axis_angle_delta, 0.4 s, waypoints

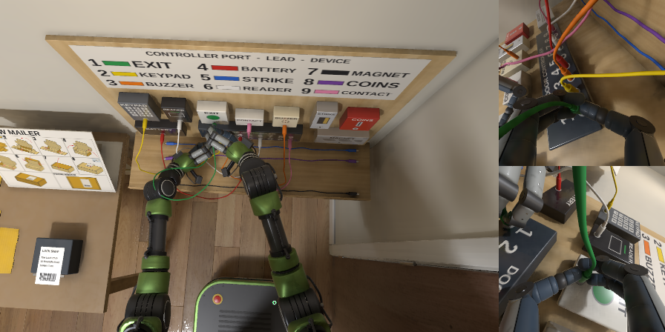R 725 110 259, 62 78 -10, -36 40 85, 0, tips 0 -8 128, 12 4 129, -12 12 129. L 726 121 121, 68 -74 -3, 39 39 -83, 0, tips 0 6 126, 12 -5 127, -12 -13 131. Base. Camera 394 -37 1268, 22 3 -98, 5 -100 -2

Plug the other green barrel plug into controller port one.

right position: 1.2 0.0 -0.2; rotation: 0.12 0.93 -0.35 0.2; thumb: 0.0 0.8 -0.4; index: 0.0 -0.2 0.0; middle: 0.0 -1.8 -1.3
left position: 1.1 0.1 -0.1; rotation: -0.03 0.99 0.10 0.2; thumb: 0.0 -1.0 -0.7; index: 0.0 0.6 -0.2; middle: 0.0 1.5 -0.8
base: 0.1 0.0 0.0
